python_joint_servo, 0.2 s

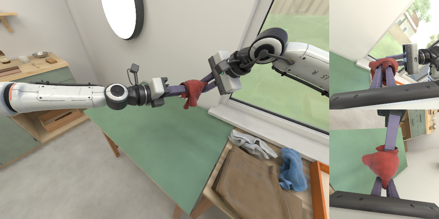R joints 90 48 -75 103 -98 67 -57, 583 -133 360, 50 39 -77, 75 25 61, 13. L joints 96 35 -106 106 155 7 169, 546 -92 387, 44 -88 -17, -50 -40 77, 10. Torso joints 393. Base. Head 0 41. Camera 154 0 629, 75 0 -66, 0 -100 0
right.servo_j([1.568, 0.842, -1.303, 1.789, -1.707, 1.170, -1.001])
right.gripper.move(0.013)
left.servo_j([1.679, 0.612, -1.847, 1.846, 2.706, 0.117, 2.953])
left.gripper.move(0.010)
torso.move(0.393)
base.move(0.000, 0.000, 0.000)
head.move(0.001, 0.720)

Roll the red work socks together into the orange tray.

right.servo_j([1.567, 0.843, -1.303, 1.785, -1.706, 1.169, -1.007])
right.gripper.move(0.012)
left.servo_j([1.678, 0.613, -1.846, 1.847, 2.706, 0.118, 2.953])
